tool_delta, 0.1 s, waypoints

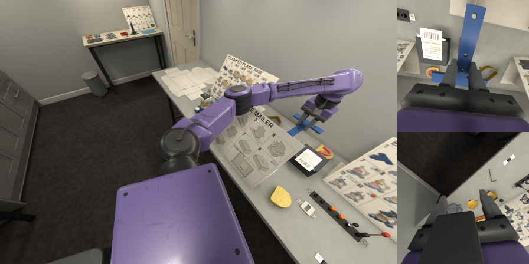R 445 323 -365, 0 100 0, 2 0 100, 73. L 472 449 391, 1 100 0, -51 0 86, 27. Base. Head 74 52. Camera 675, 0 79 62, 100 0 0

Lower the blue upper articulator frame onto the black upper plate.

R501500499500500500500 L495596496500500498473 B500500500 E499500
